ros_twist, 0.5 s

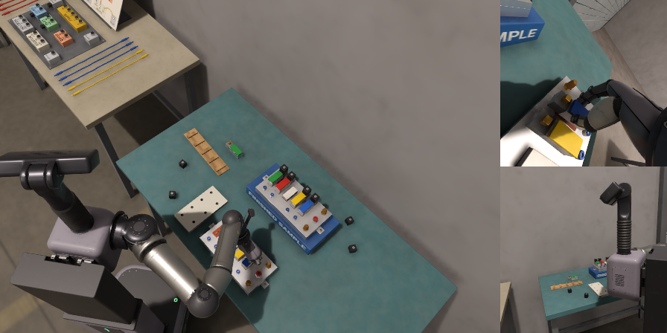R 134 -504 930, 0 0 -100, -65 -76 0, 20, tips 10 22 104, 19 54 105, 7 55 106, -8 36 47. Base. Camera -321 -515 2323, 51 5 -86, 15 -99 4

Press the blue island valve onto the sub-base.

twist: {linear: {x: 0.000, y: -0.002, z: -0.023}, angular: {x: 0.00, y: 0.00, z: -0.01}}
gripper: {position: 0.005}
thumb: {thumb_x: 0.003, thumb_y: 0.001, thumb_z: -0.001}
index: {index_x: 0.000, index_y: 0.000, index_z: 0.000}
middle: {middle_x: 0.000, middle_y: 0.000, middle_z: 0.000}
ring: {ring_x: 0.000, ring_y: 0.000, ring_z: 0.000}
cmd_vel: {linear: {x: 0.000, y: 0.000}, angular: {z: 0.000}}
